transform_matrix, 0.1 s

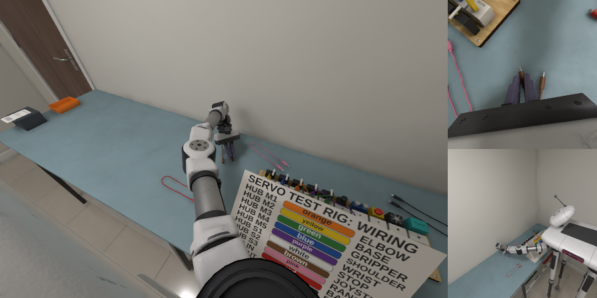R 760 251 30, -37 -44 -82, -77 63 1, 10. Base. Camera 243 36 643, 63 31 -71, 44 -90 0
matrix: -0.511 -0.775 -0.372 0.760 -0.636 0.632 -0.443 0.251 0.578 0.010 -0.816 0.030; gripper: 0.010
base: 0.000 0.000 0.000

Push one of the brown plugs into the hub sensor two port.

matrix: -0.549 -0.770 -0.326 0.755 -0.663 0.638 -0.391 0.251 0.509 0.002 -0.861 0.060; gripper: 0.000
